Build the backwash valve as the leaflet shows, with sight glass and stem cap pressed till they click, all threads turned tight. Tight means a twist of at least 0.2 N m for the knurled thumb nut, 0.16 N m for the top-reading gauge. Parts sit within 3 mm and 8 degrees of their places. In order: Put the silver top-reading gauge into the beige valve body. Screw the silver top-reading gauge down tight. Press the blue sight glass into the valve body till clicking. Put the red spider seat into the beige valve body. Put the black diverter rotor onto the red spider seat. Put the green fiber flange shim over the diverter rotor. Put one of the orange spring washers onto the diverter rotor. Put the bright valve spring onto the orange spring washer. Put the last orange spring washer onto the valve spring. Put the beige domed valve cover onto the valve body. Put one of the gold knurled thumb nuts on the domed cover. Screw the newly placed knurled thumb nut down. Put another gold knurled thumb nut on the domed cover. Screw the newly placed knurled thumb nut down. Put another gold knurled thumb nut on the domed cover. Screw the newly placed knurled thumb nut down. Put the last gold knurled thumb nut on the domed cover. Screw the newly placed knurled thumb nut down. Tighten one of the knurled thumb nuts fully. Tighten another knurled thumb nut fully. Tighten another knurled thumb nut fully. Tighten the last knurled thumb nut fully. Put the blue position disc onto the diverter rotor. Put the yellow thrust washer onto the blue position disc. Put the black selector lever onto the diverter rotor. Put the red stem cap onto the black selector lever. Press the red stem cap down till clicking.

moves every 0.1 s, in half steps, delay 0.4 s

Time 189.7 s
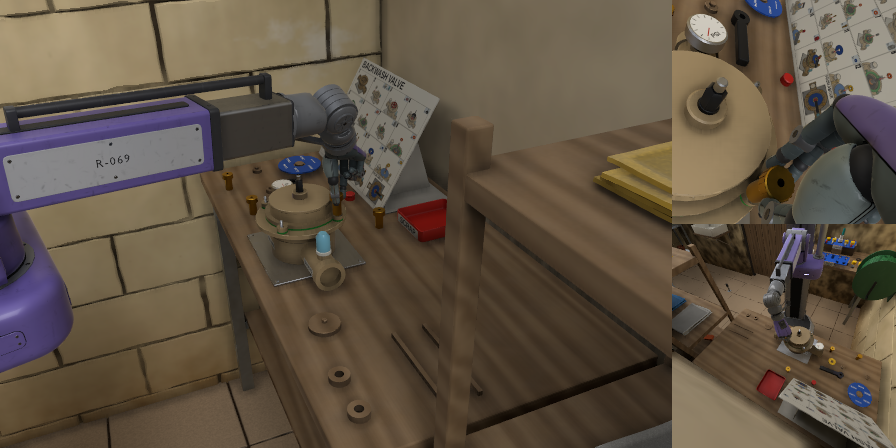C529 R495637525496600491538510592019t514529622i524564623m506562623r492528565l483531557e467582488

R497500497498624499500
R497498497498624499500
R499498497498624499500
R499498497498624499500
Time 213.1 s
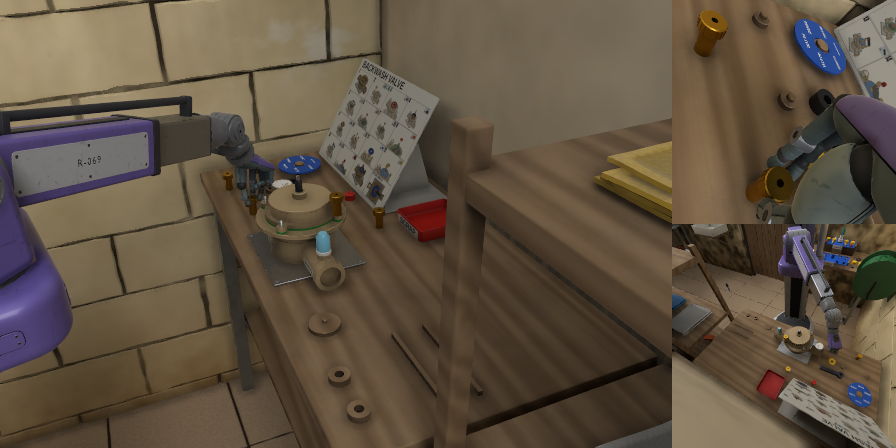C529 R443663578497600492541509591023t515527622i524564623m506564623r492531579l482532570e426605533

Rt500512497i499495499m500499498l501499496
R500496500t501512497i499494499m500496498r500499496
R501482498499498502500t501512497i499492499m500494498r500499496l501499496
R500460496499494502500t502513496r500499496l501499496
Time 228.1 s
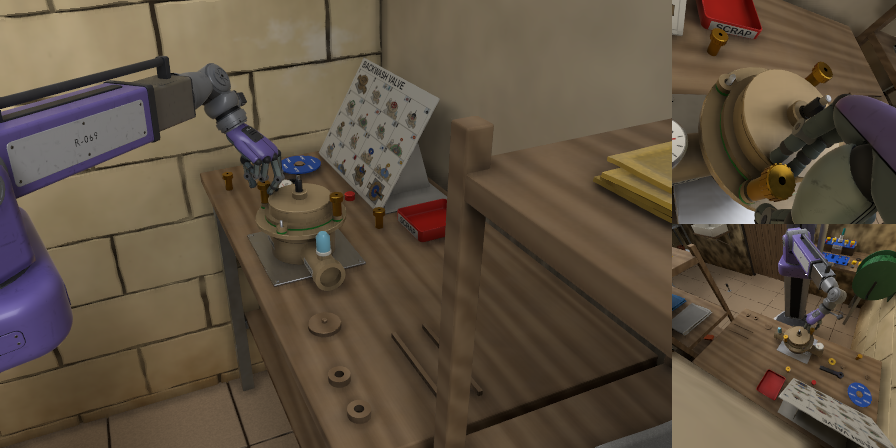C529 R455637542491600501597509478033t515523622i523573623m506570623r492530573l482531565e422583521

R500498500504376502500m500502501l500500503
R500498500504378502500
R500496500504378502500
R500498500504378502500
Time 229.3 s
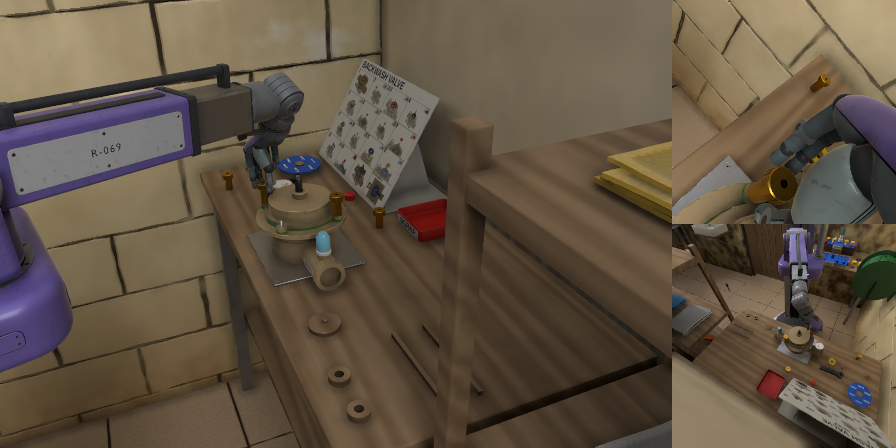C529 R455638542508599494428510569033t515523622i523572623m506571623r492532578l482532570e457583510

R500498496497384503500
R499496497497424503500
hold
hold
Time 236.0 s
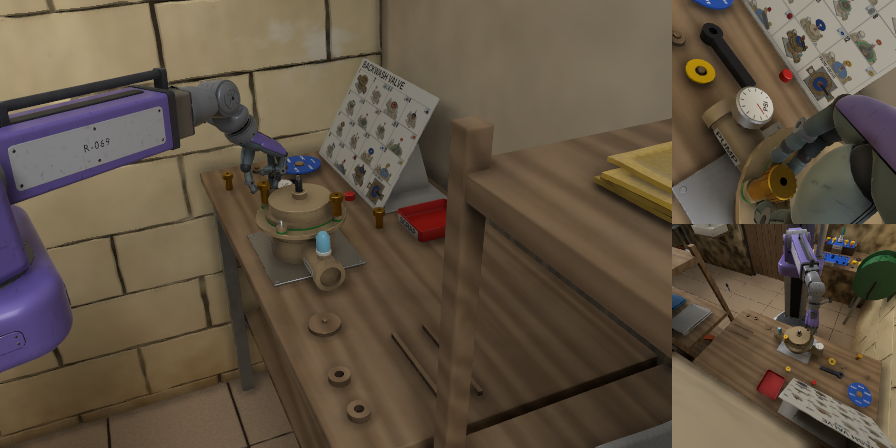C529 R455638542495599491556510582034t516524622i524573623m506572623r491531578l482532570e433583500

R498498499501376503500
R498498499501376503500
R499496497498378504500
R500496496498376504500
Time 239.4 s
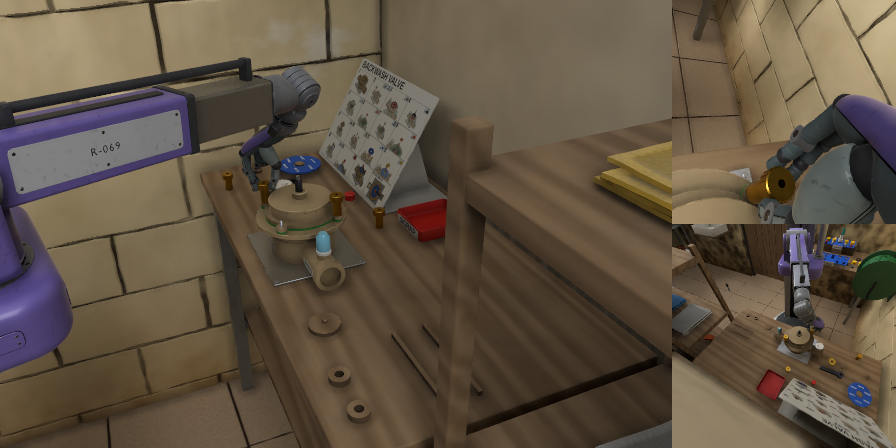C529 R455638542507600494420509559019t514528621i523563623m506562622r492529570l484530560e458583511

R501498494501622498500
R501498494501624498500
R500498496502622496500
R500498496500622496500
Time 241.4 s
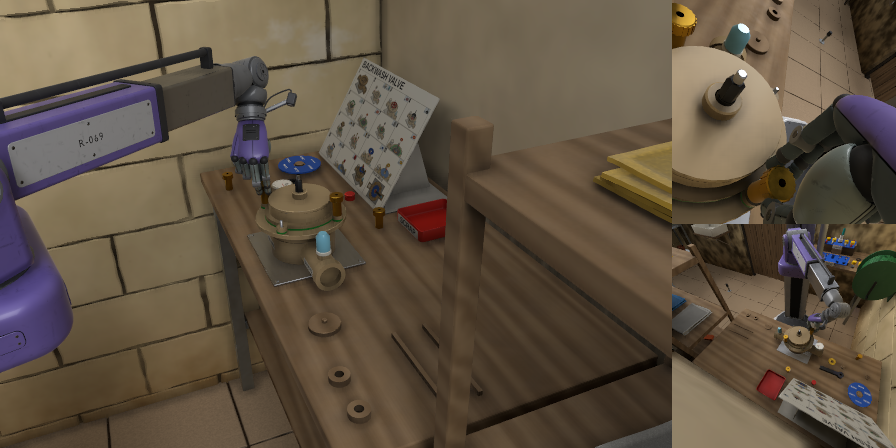C529 R456638542501600509497509400019t513529621i524563623m506563623r492528565l483531557e440583543

Rt499500500i500500501m500501500r500500501
Rt500499500i500501500
Rt500499500
Ri499501500m500501500
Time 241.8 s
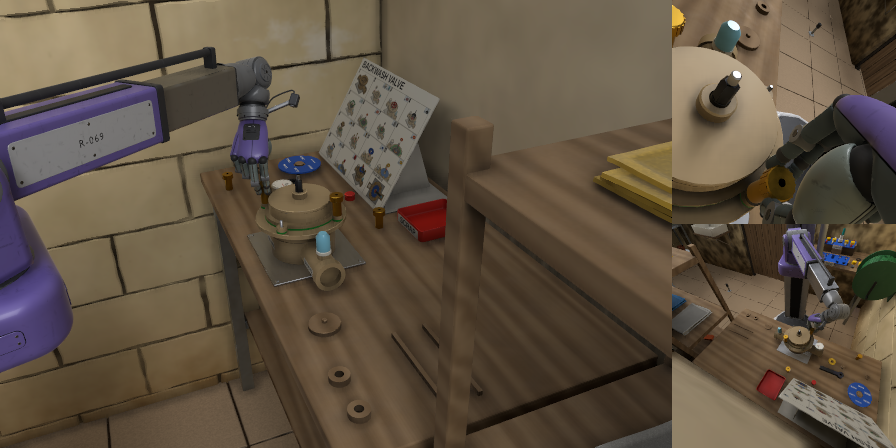C529 R456638542501600509497509400019t513529621i525563623m506563623r492529564l483531557e441583543

Rt500499500
Rt500495500i500505500m500505500
Rt501492500i500510499m500508500r499500505l499501504
Rt502494500i500508499r499499506l500500508
Rt502498500i499504499r499501509l500501510
Rl500500506
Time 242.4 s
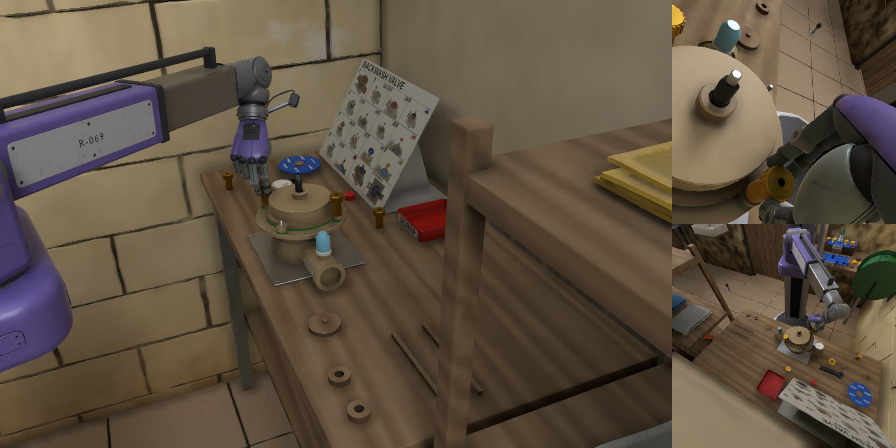C529 R455638542500600509497509400026t513526621i524567623m506567623r492529565l483531557e441583543

Rr500502505
Rl500501502
Rr500501503l500501504
Rl500501504
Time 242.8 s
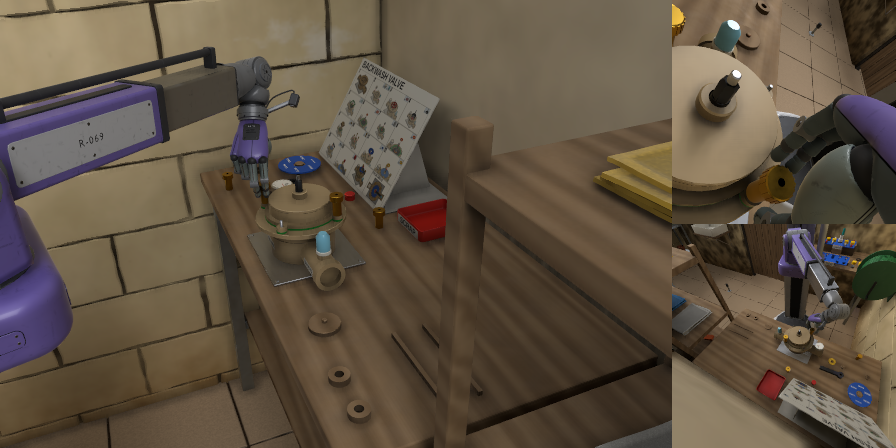C529 R455638542500600509497509400038t515521622i524574623m506573623r491530574l482532566e441583543

Rl500500502
R499488497504500500500l500500501
R499472497511498501500l500500501
R493458510511482501500
R483452536502454501500
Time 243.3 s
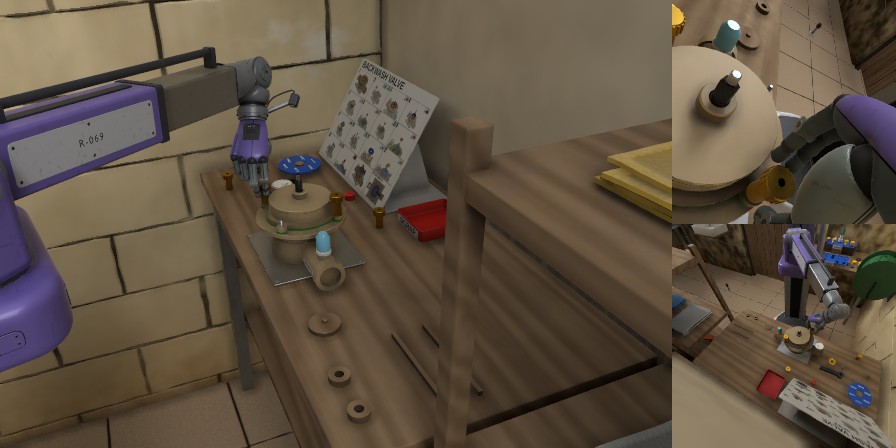C529 R455638542500600509497509400038t515521622i524574623m506573623r491531578l482532570e441583543

R472462560495430497500
R466480573493414497500
R466498574495408497500
R465508576496406498500
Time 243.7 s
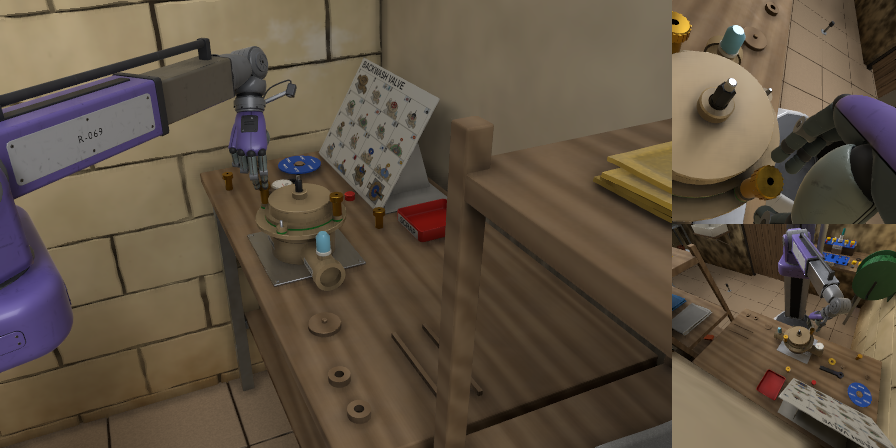C529 R454631545498599513511513401037t515521622i524574623m506574623r491531579l482532570e437577542

R464516578501406498500
R464522578503404499500
R464526578503402499500
R464528578502404501500
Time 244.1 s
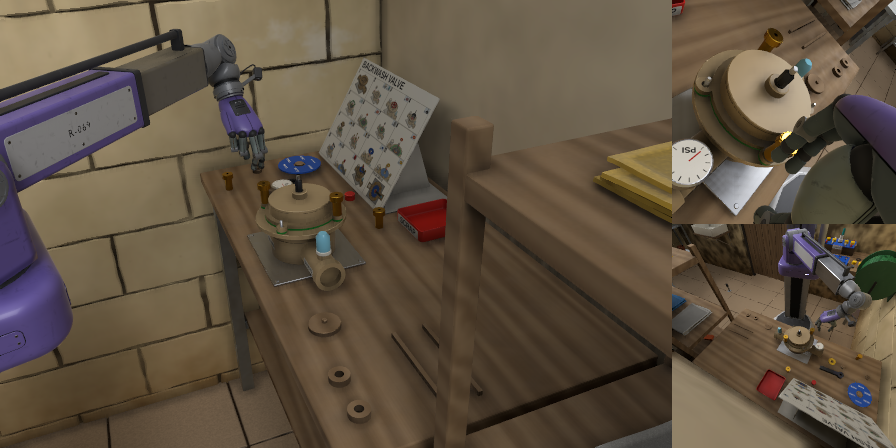C529 R447629560493600506567509426037t515521622i524574623m506574623r491531579l482532570e421576551

R464528578502406501500
R464530578504404502500
R463530575504404500500
R462530577504404502500
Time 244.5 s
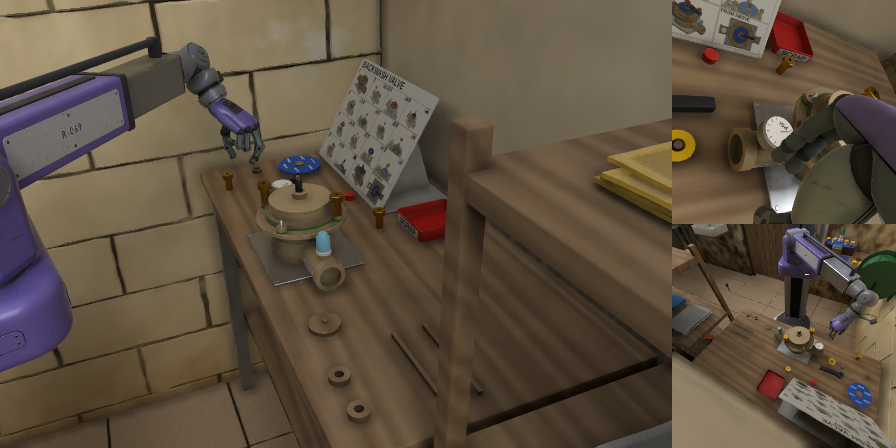C529 R440635576491600500598509484037t515521622i524574623m506574623r491531579l482532570e410580553

R462530577504404502500
R464530578504406502500
R466528574504408502500
R467526573504412502500
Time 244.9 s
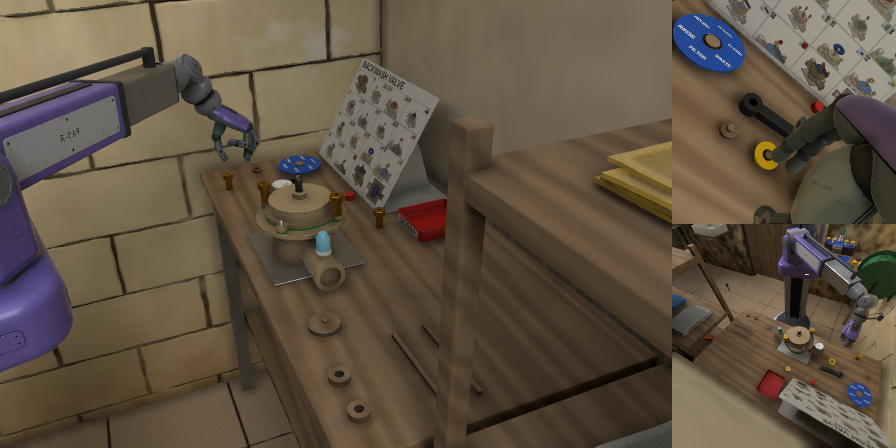C529 R432641592492600494587510549037t515521622i524574623m506574623r491531579l482532570e408586554

R473522558504428502500
R481516542504448502500
R490508522501470503500
R497502507501488503500
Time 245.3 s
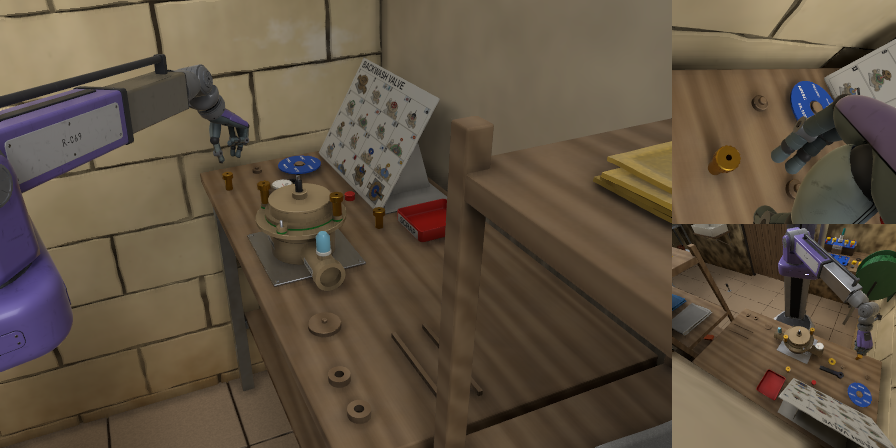C529 R425647608497600491540510591037t515521622i524574623m506574623r491531579l482532570e412591561

hold
hold
R500510496
R500526496
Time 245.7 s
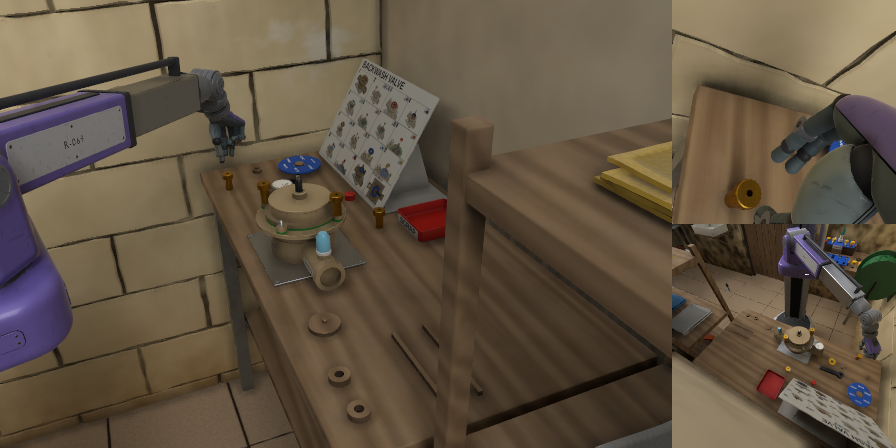C529 R422649614499600491515509598037t515521622i524574623m506574623r491531579l482532570e415593567

R500546496502500501500
R501558498
R501552498
R501536498
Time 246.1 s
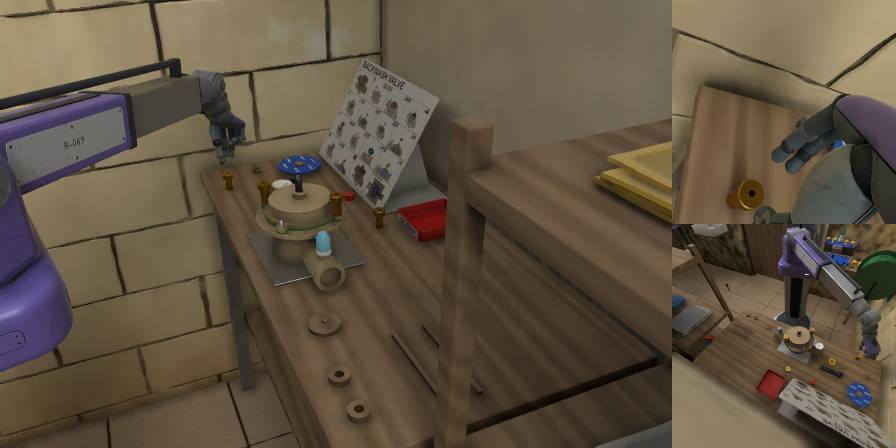C529 R422652614499600491515509598037t515521622i524574623m506574623r491531579l482532570e416596566

R499518497
hold
hold
hold
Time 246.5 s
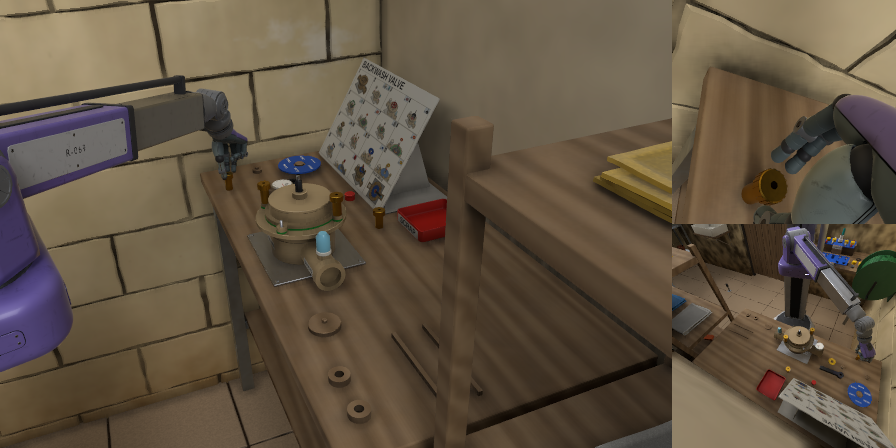C529 R422662614498600491515509598037t515521622i524574623m506574623r491531579l482532570e416605566

hold
hold
R501496498
hold
R501496498
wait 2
Rt500503500i500498500m500497500
Rt500504500i500497500m500495500
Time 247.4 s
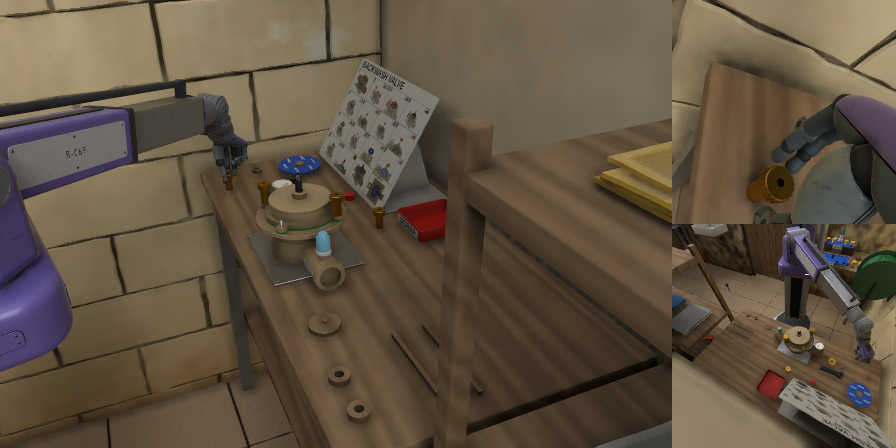C529 R422663614498600492515509598037t515521622i524574623m506574623r491531579l482532570e416605566

Ri500497500m500495500
Rt500504500i500497500m500495500
Ri500497500m500495500
Rt500503500m500495500
Rt500503500i500497500m500495500
Rt500503500i500497500m500499500
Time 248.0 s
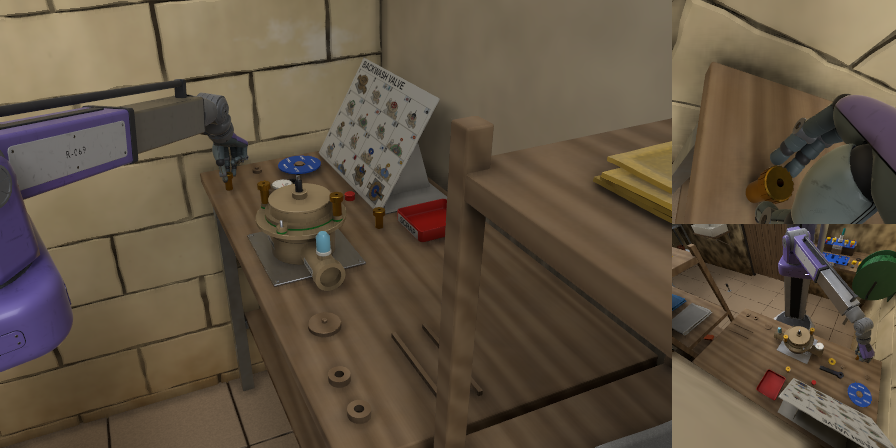C529 R422663614498600492515509598029t515525622i523571623m506568623r491531579l482532570e416605566

Rt500499500
Ri500497500
Ri500497500
Ri500497500
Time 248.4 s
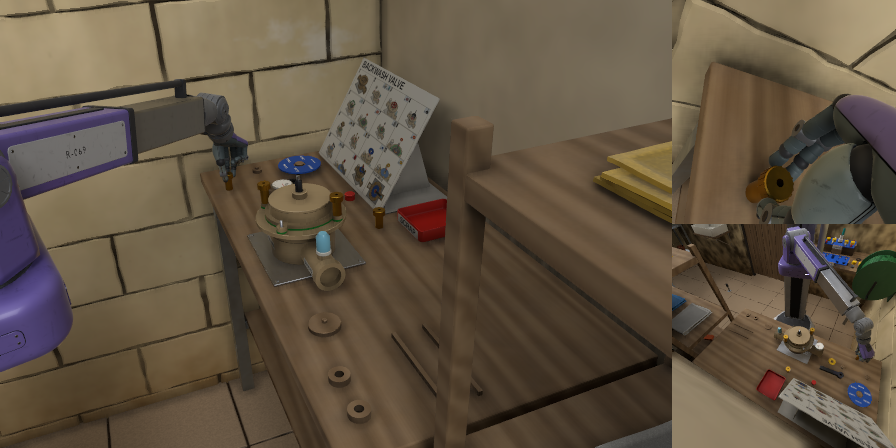C529 R422663614498600492515509598023t515527622i523567623m506564623r491531579l482532570e416605566

Ri500499500
Rt501507499i500498500m500496499r500500498l501500499
Rt501511497i499497499m500494498r500499496l501499496
Rt501509498m500496498l502499496
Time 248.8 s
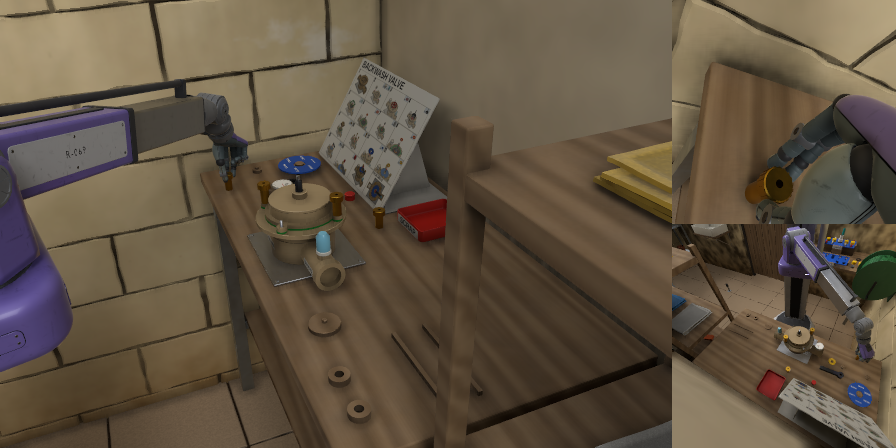C529 R422663614498600492515509598024t515526622i524564623m506564623r491531579l482532570e416605566

R501488498t501509498i499496499m500496498r500499496l502499496
R502472496t501510497i499495499m499495498r500499496l502500496
R511448485500490500500t501511497i500494499m499494498r500499496l501499496
R528426467500474500500t501512497i499493499m499493498r500499496l501499496
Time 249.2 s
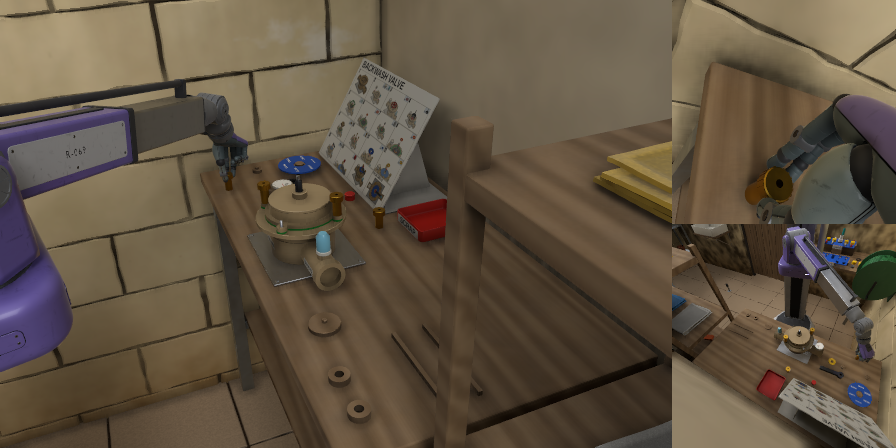C529 R422663614498600492515509598021t515528621i523564623m507563623r492530576l483531567e416605566

R551416446500456500500t501514496i499492498m500492497r500499496l500499496
R568418428500440500500t501515495i499491498m500491497r500499496
R580430418500428500500t501517494i499490497r500499496
R585440411499424502500r500499496l500501498
